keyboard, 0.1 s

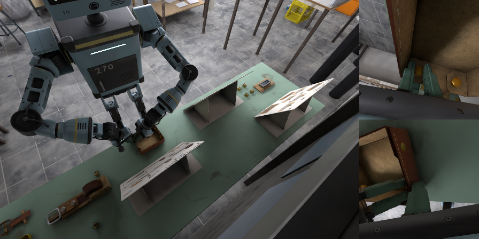R -263 956 471, 30 93 21, -76 36 -53, 0. L -236 963 491, -57 76 -30, 56 10 -82, 17. Base. Camera 1795, 3 83 55, 100 -3 0

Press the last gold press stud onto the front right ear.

R> a1 s1 L> d2 w1 z10
